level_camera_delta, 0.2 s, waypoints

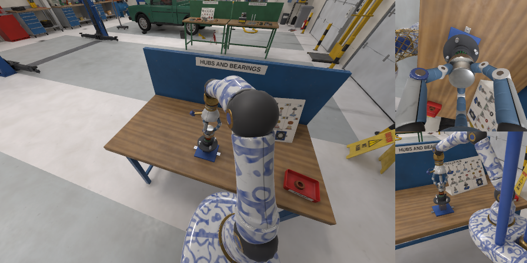R 63 540 500, 0 100 0, 48 0 88, 41, tips 0 -26 145, 24 15 146, -26 15 146. Base. Camera 760, 0 75 67, 100 0 0

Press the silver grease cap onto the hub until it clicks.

R500502499500500500485t500536477i455474461m545473461 B500500500
